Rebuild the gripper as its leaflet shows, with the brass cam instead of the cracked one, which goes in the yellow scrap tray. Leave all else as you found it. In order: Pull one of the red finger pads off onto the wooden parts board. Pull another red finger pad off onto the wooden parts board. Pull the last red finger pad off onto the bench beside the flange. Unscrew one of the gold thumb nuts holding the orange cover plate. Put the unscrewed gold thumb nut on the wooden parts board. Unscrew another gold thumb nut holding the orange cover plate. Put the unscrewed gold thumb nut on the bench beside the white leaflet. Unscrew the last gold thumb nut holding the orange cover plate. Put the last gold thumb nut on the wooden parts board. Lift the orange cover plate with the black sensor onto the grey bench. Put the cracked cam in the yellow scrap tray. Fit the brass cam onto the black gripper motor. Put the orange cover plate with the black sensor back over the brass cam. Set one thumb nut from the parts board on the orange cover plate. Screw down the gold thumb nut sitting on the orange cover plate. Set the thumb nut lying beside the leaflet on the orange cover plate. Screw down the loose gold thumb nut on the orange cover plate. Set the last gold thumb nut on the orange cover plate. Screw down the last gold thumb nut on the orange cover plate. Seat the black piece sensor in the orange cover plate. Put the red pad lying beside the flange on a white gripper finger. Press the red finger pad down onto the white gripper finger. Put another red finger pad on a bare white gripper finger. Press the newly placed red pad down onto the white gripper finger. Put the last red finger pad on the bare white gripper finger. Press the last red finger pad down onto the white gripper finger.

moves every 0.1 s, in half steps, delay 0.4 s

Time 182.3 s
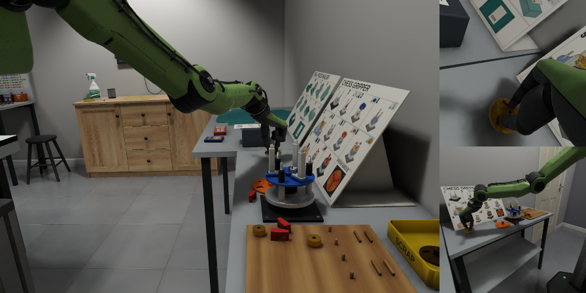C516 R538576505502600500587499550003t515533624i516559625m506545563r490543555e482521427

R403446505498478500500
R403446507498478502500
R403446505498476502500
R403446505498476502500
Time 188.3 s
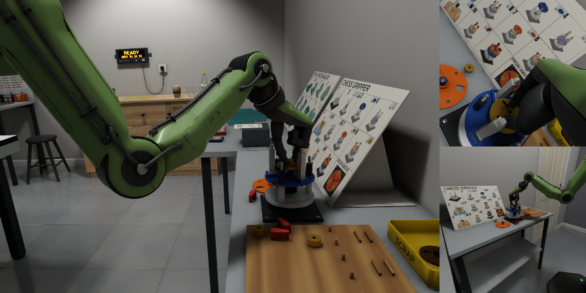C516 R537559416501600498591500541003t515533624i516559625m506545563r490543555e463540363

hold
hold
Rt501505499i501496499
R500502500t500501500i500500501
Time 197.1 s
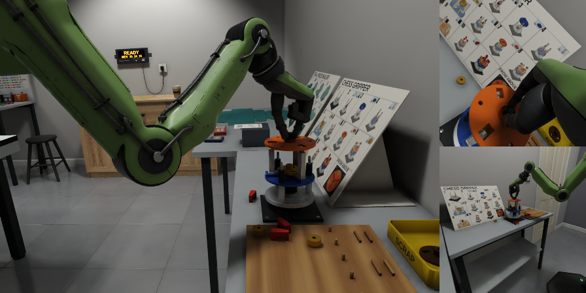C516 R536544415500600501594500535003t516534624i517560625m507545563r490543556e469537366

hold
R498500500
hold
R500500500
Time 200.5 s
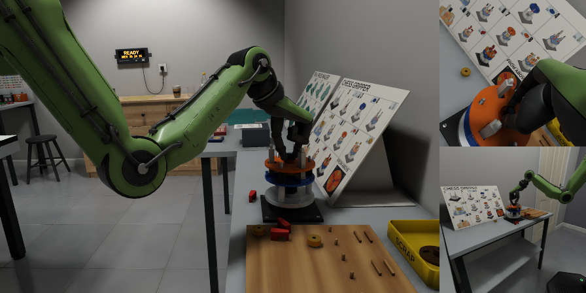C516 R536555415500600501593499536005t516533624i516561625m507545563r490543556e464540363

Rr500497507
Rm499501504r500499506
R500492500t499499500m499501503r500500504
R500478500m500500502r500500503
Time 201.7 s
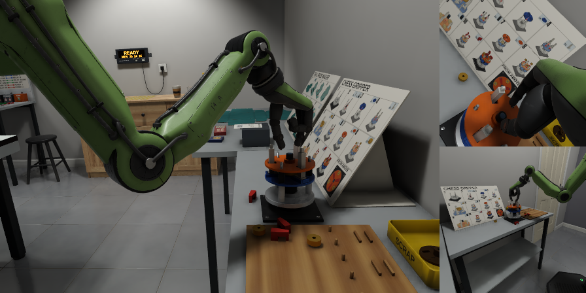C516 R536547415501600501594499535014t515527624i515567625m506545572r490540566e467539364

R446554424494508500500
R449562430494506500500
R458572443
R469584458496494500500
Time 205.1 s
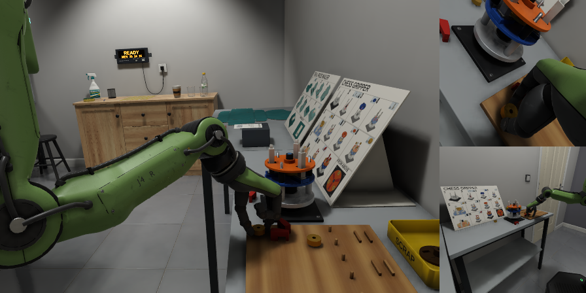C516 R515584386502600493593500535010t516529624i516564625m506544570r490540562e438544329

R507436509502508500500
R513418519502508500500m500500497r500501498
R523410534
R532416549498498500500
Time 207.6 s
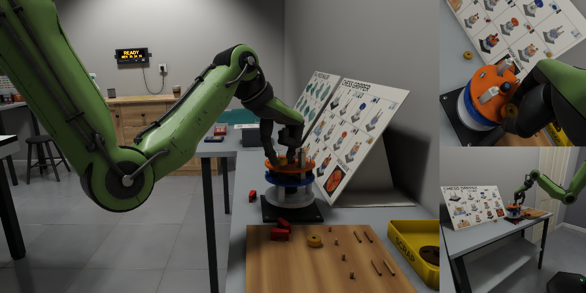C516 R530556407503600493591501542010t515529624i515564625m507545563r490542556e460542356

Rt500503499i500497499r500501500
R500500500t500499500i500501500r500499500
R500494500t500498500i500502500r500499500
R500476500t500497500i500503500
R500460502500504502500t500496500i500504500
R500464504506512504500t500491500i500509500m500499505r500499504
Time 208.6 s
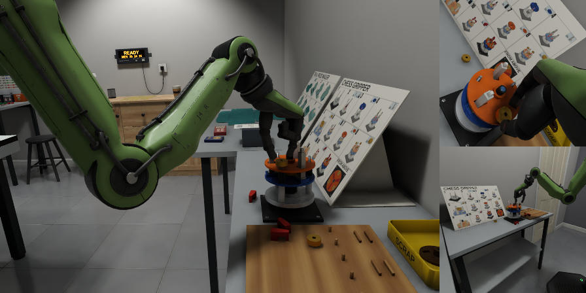C516 R530551407502600494592500540017t515525624i515569625m507545563r490542556e461542357

R502500502513532513500r500500503
R500500502513532513500
R500500504513532511500
R500502504513532511500
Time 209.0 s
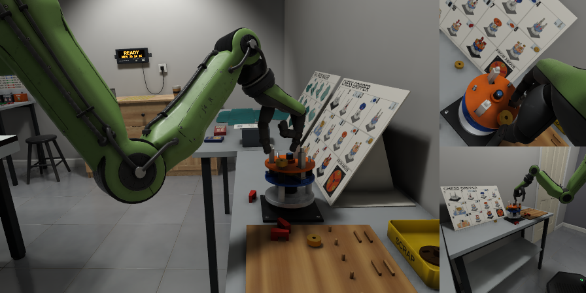C516 R530549408493600505598506519027t515518624i515576625m507543573r490540564e464540359

R500502504513534511500
R500502502513534513500
R500502502511532511500
R498502502511532511500
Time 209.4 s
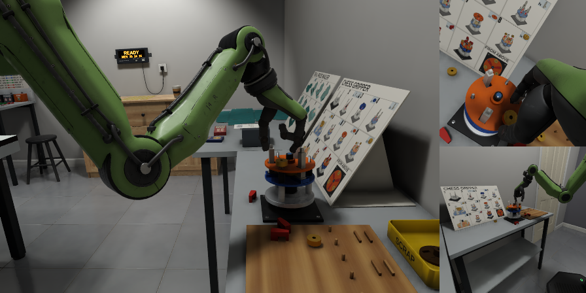C516 R530549409487598516599513499027t515517624i515576625m507544574r490540566e466540360

R498504502511532511500i500501500
R498504502511534511500
R498506502509532511500
R500518504508520507500
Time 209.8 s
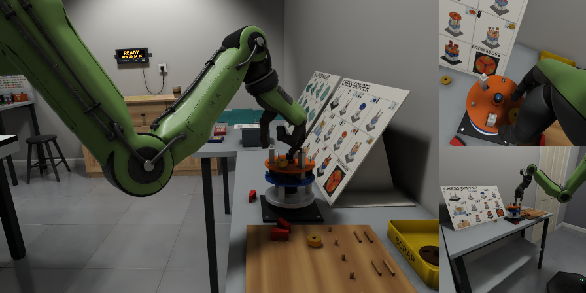C516 R529550410484594530594524474027t515517624i515576625m507544574r490540566e467539361

R500530504
R500524502
R500508500500500500500
hold
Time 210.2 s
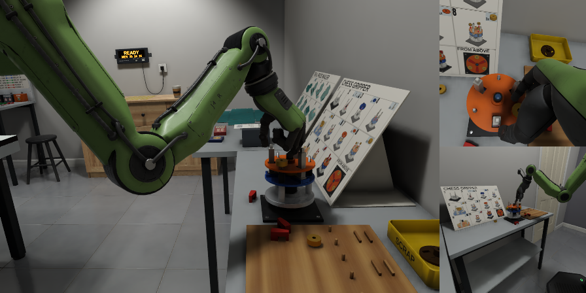C516 R529551411485591539585532458028t515517624i515576625m507544574r490540566e467539362

hold
Ri500500501
hold
hold
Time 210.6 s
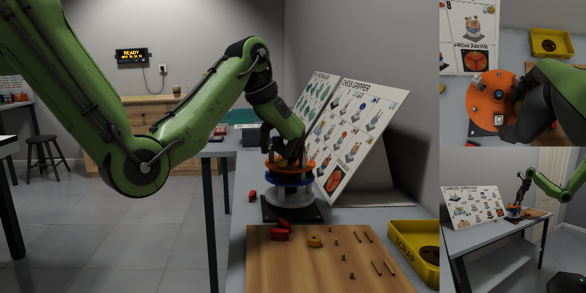C516 R529554411485590540584533457027t515517624i515576625m507544574r490540566e465540362

hold
R497500488500508500500i500500499
R492500475500514500500
R486500473500512500500
R478500478500508500500
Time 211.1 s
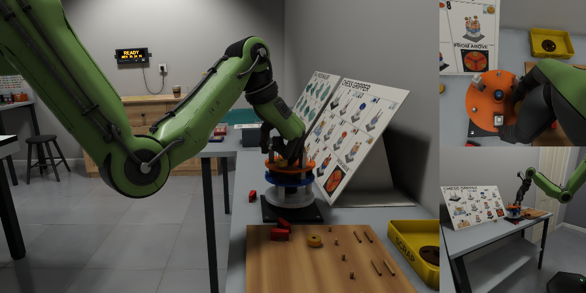C516 R529554411485590540584533457028t515517624i515576626m507544574r490540566e465540362

R473500486500500500500
R470500496500494500500i500496500
R473500506500490502500i500495500
R477502514500486502500
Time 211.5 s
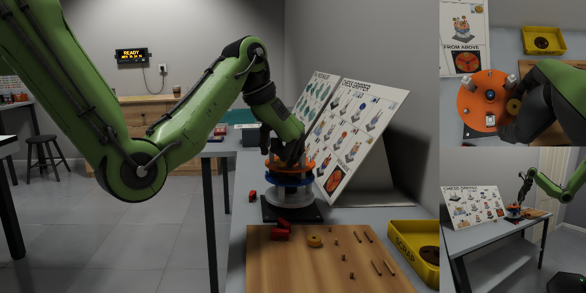C516 R528554408488590541581533451029t515517624i515578625m507544574r490540566e464540358

R484500523500484500500i501493500
R494500530500482500500i502493500
R506498531500486500500
R519500534502490500500i503494500
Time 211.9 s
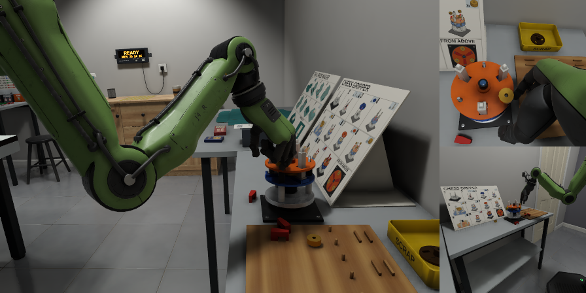C516 R523554406487590541582533453030t515517624i514580625m507544574r490540566e460542356

R529502534502496498500
R534504523500502500500i502506501
R530506500500508500500i500510502
R523504486500512500500i500513502
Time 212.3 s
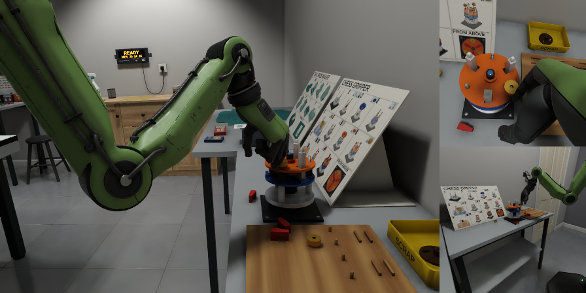C516 R520554408483591539586533461025t515517624i514570625m507544574r490540566e460542360

R514504477500516500500i498515502
R504504472500516502500i498515501
R492504471500512502500i498509500
R484500477500508500500i498503499
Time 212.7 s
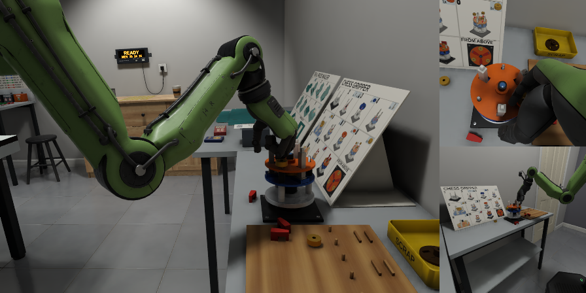C516 R527554412485590540585533459022t515517624i518566624m507544574r490540566e464540361

R477500486500502500500i498501499
R474500498500496502500i498498499
R475500508500490502500i500495500
R479500514500484500500i501494500
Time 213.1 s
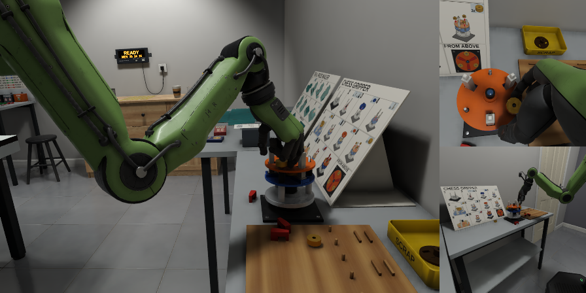C516 R527554407488590541581533452030t515517624i516581626m507544574r490540566e464541358

R486500521500482500500i501494500
R496500528500484500500i502493500
R508500531502488500500i502493500
R519498534502490498500i503493500
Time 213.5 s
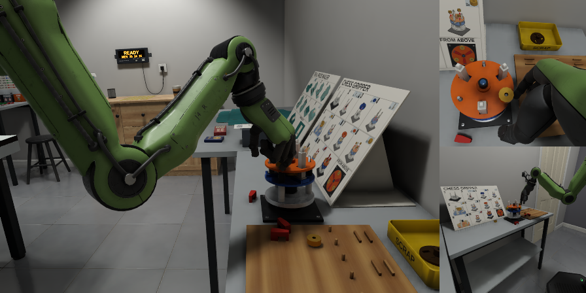C516 R522554406486590540583533454030t515517624i514581625m507544574r490540566e460542357

R530502532502496498500
R538502533504500498500
R540502529504504498500i503499500
R540500523504506496500i503504501
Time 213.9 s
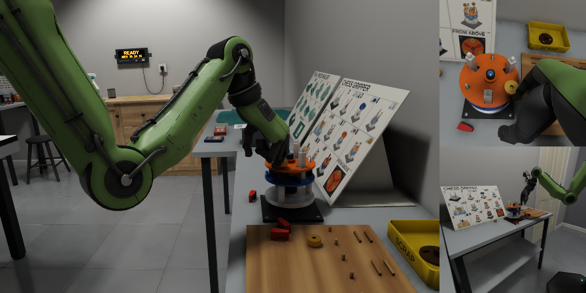C516 R520554408483591539586533461028t515517624i513577625m507544574r490540566e459542359

R537498517504508494500i503509501
R531496510504510494500i502514502
R522494504504508494500i502519502
R512496503504506496500i503521502
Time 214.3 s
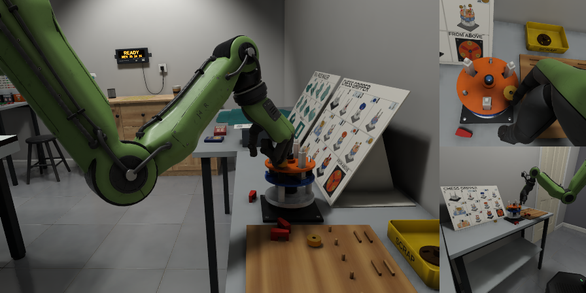C516 R523555407483591538584534457023t515517624i515566624m507544574r490540566e462541359

R492500503502500498500i504513500
R472500502500494500500i501505500
R468500504500488500500i500499500
R475502512500484500500i499493500
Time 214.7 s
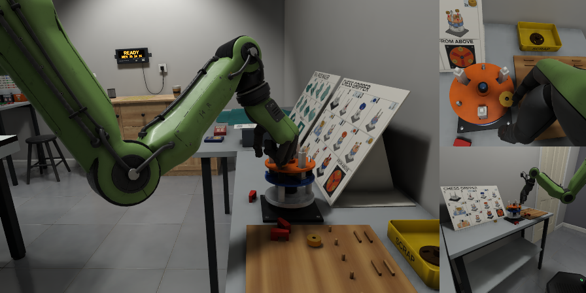C516 R525554406488591541580533450025t515517624i515572625m507544574r490540566e463541357

R488500523500484500500i500490500
R496500532500484500500i499488500
R503502536502486500500i501486500
R513502539502490500500i503484500
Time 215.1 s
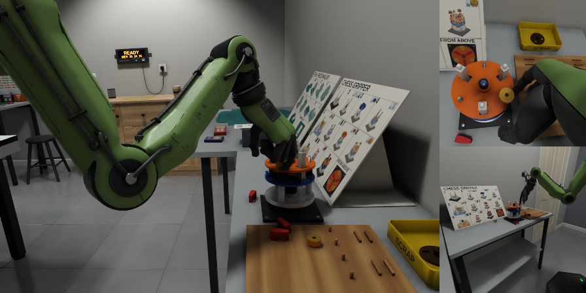C516 R522554406487590541582533453033t515517624i518588625m507544574r490540566e461542356

R527500538i504484500
R535500539504498496500i505483499
R537498537506504494500i505485499
R536494533508508495500
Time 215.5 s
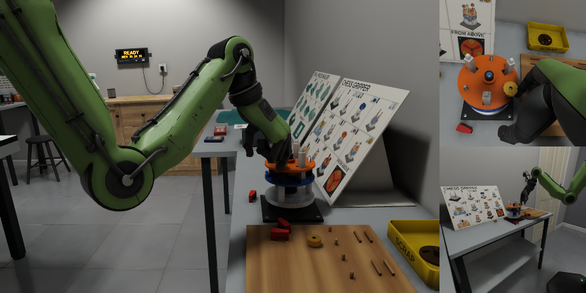C516 R520554407483591538586533460032t515517624i512585625m507544574r490540566e460542358

R532492527509508493500
R527492520507508490500i504496500
R515492515507506492500i504496500
R499494508504504494500i504496500
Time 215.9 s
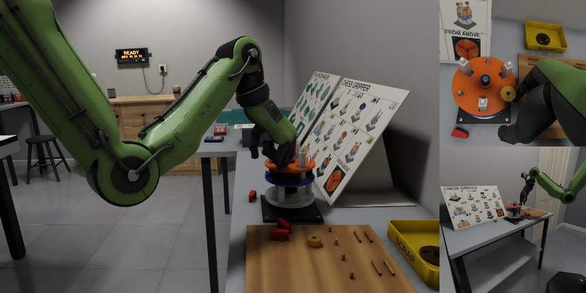C516 R523555406482591537583534457026t515517624i514573625m507544574r490540566e463541359

R478500498502498496500i503493499
R466498497502494498500i501492499
R465498505500488500500
R473500518500484500500i500488499
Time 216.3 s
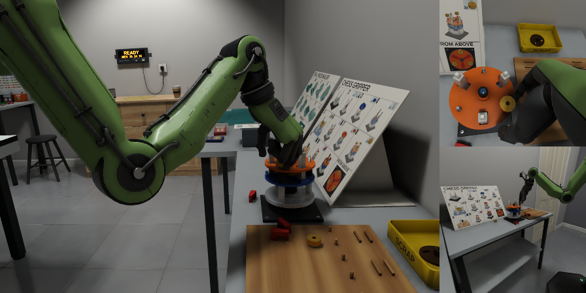C516 R527555406487591540580533450027t515517624i516576626m507544574r490540566e464540358

R486500529502484500500i500490499
R496500532502484500500i500495499
R508500531502486500500i500499500
R518502527500490500500i500504500
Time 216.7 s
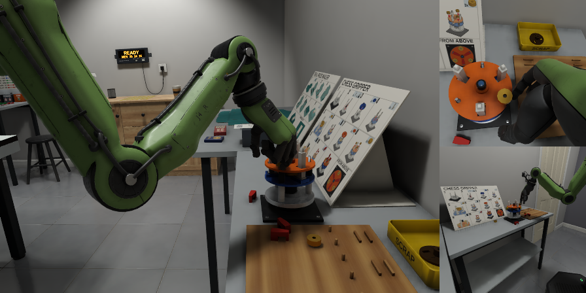C516 R522554405487591540582533453028t515517624i517577626m507544574r490540566e461542356

R525502518500498500500i500507501
R529502508500504500500i499511501
R528502498500510500500i499513502
R525504490500514500500i498516502
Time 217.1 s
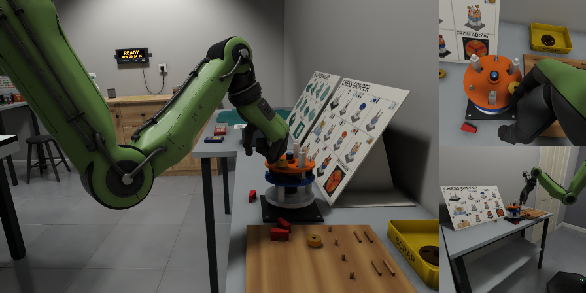C516 R521554410483590539586533462022t515517624i516565624m507544574r490540566e459542359

R515504487i498517502
R507504488i497518501
Ri497511500
hold
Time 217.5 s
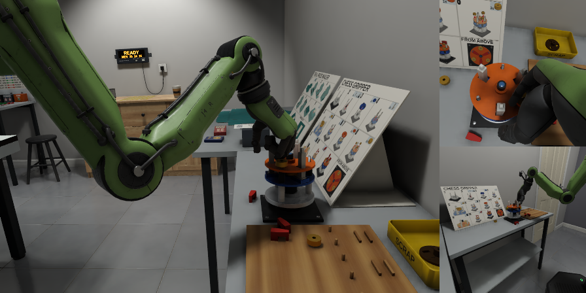C516 R526554412484590540585533460022t515517624i517566624m507544574r490540566e464540361

Ri499502500
R500502502i499499500
Ri500497500
Ri500496500
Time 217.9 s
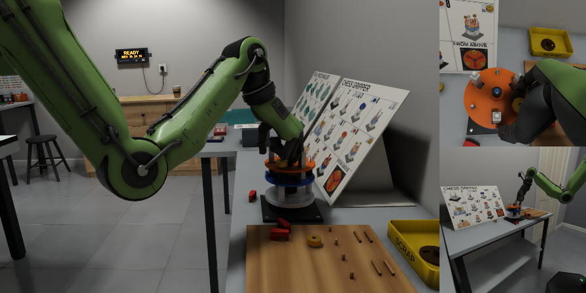C516 R528554410485590540584533457031t515517624i514583625m507544574r490540566e464540361

Ri501496500
Ri501495500
Ri501495500
Ri501494500
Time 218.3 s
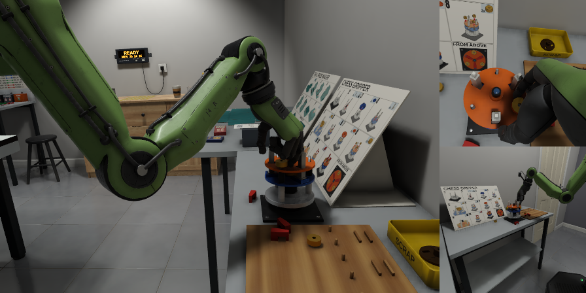C516 R528554410486590540584533457031t515517624i514582625m507544574r490540566e464540361

hold
R498500498500504500500i500494500
R499498488500510500500i500493500
R494498479500512500500
R486500477500510500500i500493499
R478500478
R471500486
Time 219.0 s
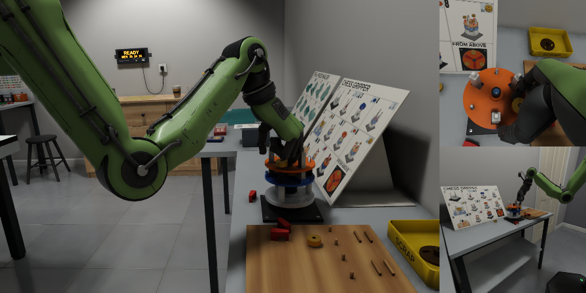C516 R528554410486590541584533456029t515517624i515579626m507544574r490540566e464540360

R470498498500494502500i500491499
R473498512500488502500
R480500521500484500500
R490500523500482500500
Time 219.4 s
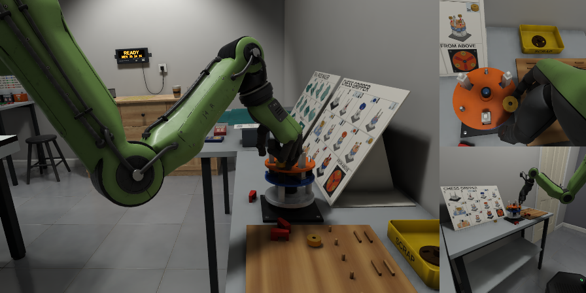C516 R526554406489590541581533451029t515517624i515579626m507544574r490540566e463541357

R500500526500484500500i501500500
R512500527500490500500i501501500
R520500524i501505501
R527502516500500500500i500509501
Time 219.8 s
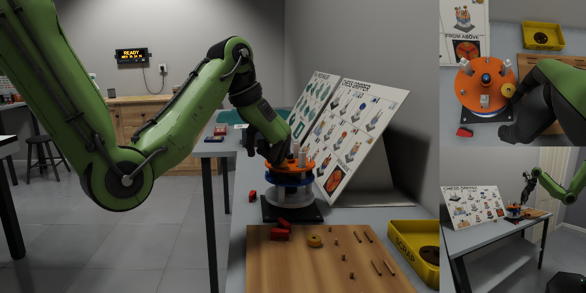C516 R520554408485590540585533458025t515517624i514571625m507544574r490540566e459543358

R530504504500506500500i500511502
R529504490500512500500i499513502
R521504482500516500500i499515502
R512504473500518500500i498516501
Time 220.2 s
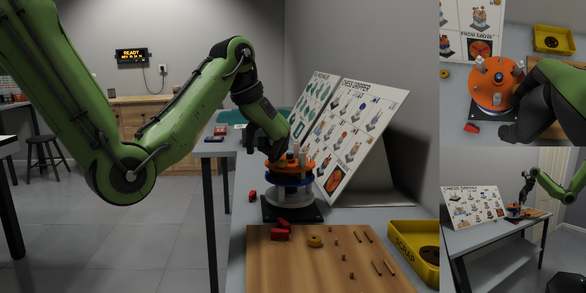C516 R522554411482590539587533463023t515517624i516566624m507544574r490540566e461542361

R500506468500516502500i497515500
R488502471498512502500
R479500480i498503500
R477500490500500500500i499500500
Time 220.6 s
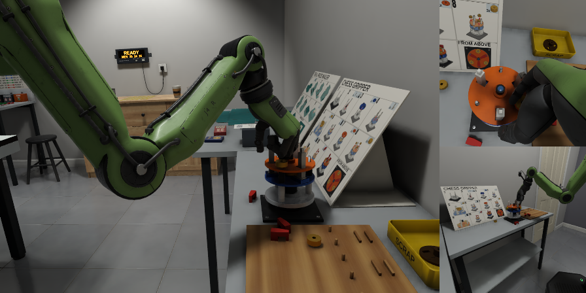C516 R527554412485590540585533458024t515517624i517570625m507544574r490540566e464540361

R476500500500494500500i500494500
R475500508500488500500i501493500
R481500517500484500500i501493500
R490500523500484500500i501494500
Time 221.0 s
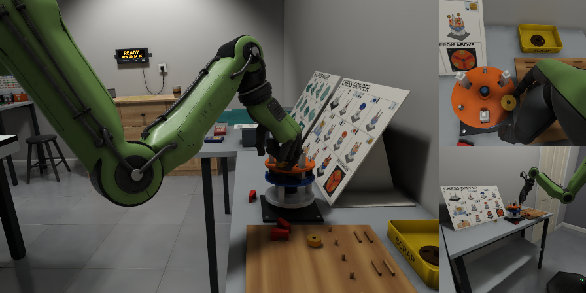C516 R525554406488590541581533451032t515517624i514584625m507544574r490540566e463541357

R500500530500486500500i502493500
R512500531502488500500
R524500532i503497500
R530502522500500500500
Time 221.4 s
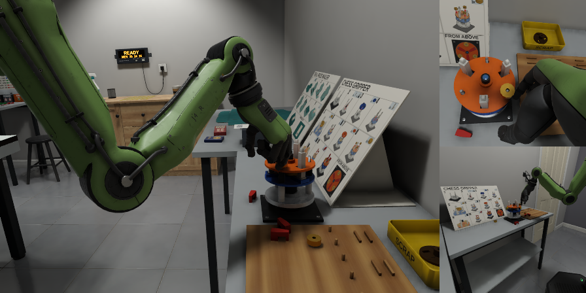C516 R521554407485590540584533457030t515517624i514581625m507544574r490540566e459543357

R532504506500506500500i501508501
R527504492500510500500i500510501
R521504482500514500500i499512501
R512504475500518500500i498514501
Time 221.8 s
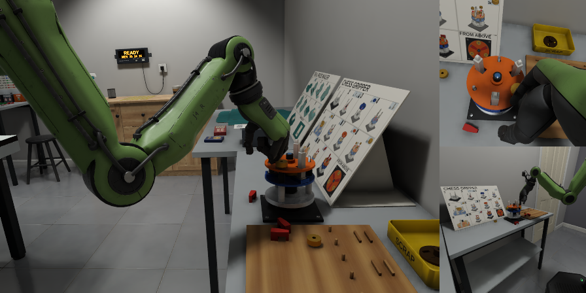C516 R521554411482590539587533463023t515517624i516568624m507544574r490540566e460542361

R502504470500516500500i498515501
R488506467498512502500i496511500
R480500476
R475500490500500500500i497500500
